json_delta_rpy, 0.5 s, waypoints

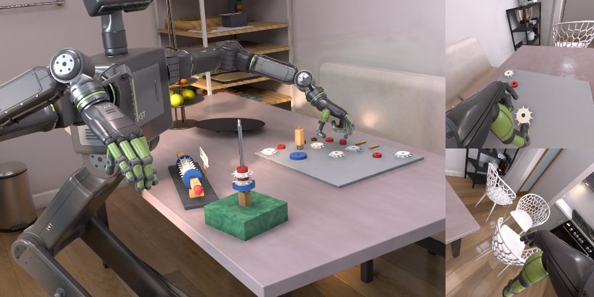R 298 -461 268, 0 0 -100, 94 -35 0, 96, tips 15 -12 123, 21 106 124, 4 106 125, -13 107 122, -28 104 102. L 523 431 70, 3 -43 -90, -100 -8 1, 37, tips 15 -11 112, 15 -82 114, 7 -43 74, -10 -40 66, -22 -39 60. Base. Camera 816 -1284 604, -35 89 -30, 93 35 -8

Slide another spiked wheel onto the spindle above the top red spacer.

{"right": {"position": {"x": 0.3, "y": -0.8, "z": -0.4}, "rotation": {"roll": 0.0, "pitch": 0.1, "yaw": -0.1}}, "left": {"position": {"x": 4.5, "y": 20.4, "z": -9.8}, "rotation": {"roll": 0.2, "pitch": -0.1, "yaw": 0.2}, "grip": 0.37, "thumb": {"thumb_x": 0.3, "thumb_y": -0.5, "thumb_z": -0.9}, "index": {"index_x": 0.0, "index_y": 0.0, "index_z": 0.1}, "middle": {"middle_x": 0.0, "middle_y": -0.3, "middle_z": -0.4}, "ring": {"ring_x": 0.0, "ring_y": -0.1, "ring_z": -0.2}, "little": {"little_x": 0.5, "little_y": -0.8, "little_z": -0.7}}}
